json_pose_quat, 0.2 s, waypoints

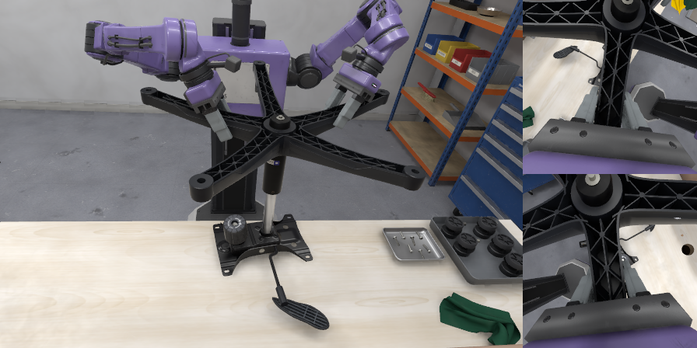R 560 -43 358, 10 46 -88, 98 -20 0, 44. L 528 212 378, 20 -44 -87, -92 -38 -1, 42. Camera 1212 -45 723, -79 11 -60, 8 99 8
{"right": {"position": [0.560, -0.043, 0.358], "rotation": [0.152, -0.753, -0.612, -0.189], "gripper": 0.044}, "left": {"position": [0.528, 0.212, 0.378], "rotation": [0.134, 0.805, -0.538, 0.212], "gripper": 0.042}}

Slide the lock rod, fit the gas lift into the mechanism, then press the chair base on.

{"right": {"position": [0.564, -0.041, 0.339], "rotation": [0.156, -0.752, -0.614, -0.179], "gripper": 0.035}, "left": {"position": [0.532, 0.211, 0.364], "rotation": [0.138, 0.807, -0.537, 0.204], "gripper": 0.032}}
